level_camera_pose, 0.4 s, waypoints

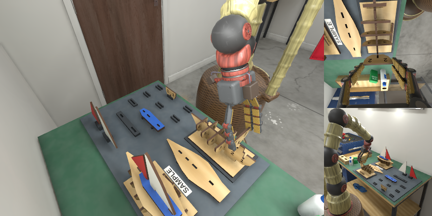R 218 411 311, 25 91 -32, 79 0 61, 90. Base. Camera 1361, -2 69 73, 100 4 0
R554603328525591468579500561090 B500500500

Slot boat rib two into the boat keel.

R554604328525591468579500561080
